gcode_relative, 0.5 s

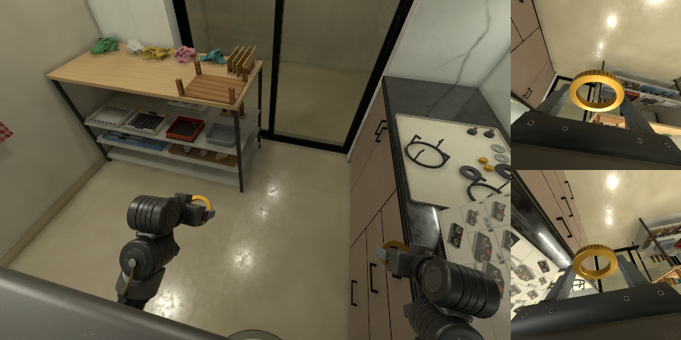R 421 -272 190, 56 0 -83, -1 100 0, 75. L 420 271 189, 56 0 -83, 0 100 0, 91. Base. Camera 126 19 770, 63 16 -76, 25 -97 0

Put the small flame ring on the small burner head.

T1 G91 G1 X-0.6 Y-1.0 Z0.2 A0.0 B0.0 C0.0 S69.4
T2 G91 G1 X-0.2 Y-0.5 Z-0.1 A0.0 B0.0 C0.0 S84.7
M100 (base) 0.2 0.0 -5.6
